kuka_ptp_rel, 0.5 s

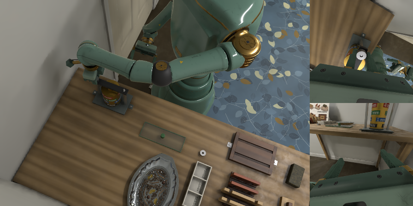R joints -26 13 -8 95 133 -51 52, 290 -110 768, 63 76 -13, 76 -59 26, 110. L joints 95 -4 -99 50 -115 98 -15, 563 -26 975, 0 -1 -100, -63 -78 0, 27. Torso joints 354. Base. Camera 660 576 2083, -23 -32 -92, -88 47 6

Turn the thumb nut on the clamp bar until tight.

L: PTP_REL {A1 2.00, A2 -0.66, A3 -4.55, A4 -0.41, A5 6.04, A6 -2.84, A7 -59.12}
L: GRIP(24.9)
